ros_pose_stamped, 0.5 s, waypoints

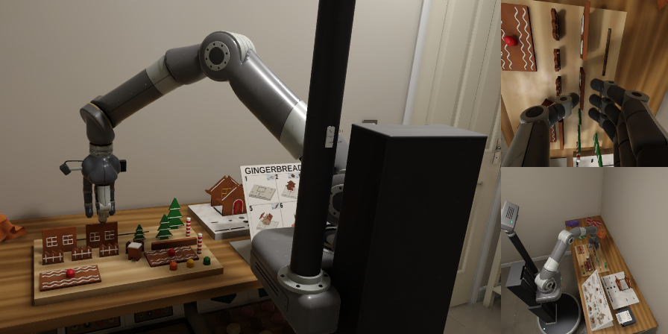R 555 463 126, 10 1 -100, 99 10 10, 17, tips 0 -21 175, 30 18 178, 0 19 178, -30 19 178. Base. Camera -630 497 594, 90 -36 -26, -35 -93 7
pose: {position: {x: 0.5546, y: 0.4630, z: 0.1260}, orientation: {x: 0.669, y: 0.741, z: 0.036, w: 0.034}}
gripper: {position: 0.0168}
thumb: {thumb_x: 0.0000, thumb_y: -0.0213, thumb_z: 0.1755}
index: {index_x: 0.0303, index_y: 0.0185, index_z: 0.1782}
middle: {middle_x: 0.0000, middle_y: 0.0187, middle_z: 0.1783}
ring: {ring_x: -0.0303, ring_y: 0.0191, ring_z: 0.1779}
base: {forward: 0.0000, left: 0.0000, turn_left: 0.000}

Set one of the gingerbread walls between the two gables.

pose: {position: {x: 0.5552, y: 0.4630, z: 0.0880}, orientation: {x: 0.669, y: 0.742, z: 0.037, w: 0.033}}
gripper: {position: 0.0171}
thumb: {thumb_x: 0.0000, thumb_y: -0.0214, thumb_z: 0.1754}
index: {index_x: 0.0303, index_y: 0.0194, index_z: 0.1782}
middle: {middle_x: 0.0000, middle_y: 0.0188, middle_z: 0.1782}
ring: {ring_x: -0.0303, ring_y: 0.0192, ring_z: 0.1779}
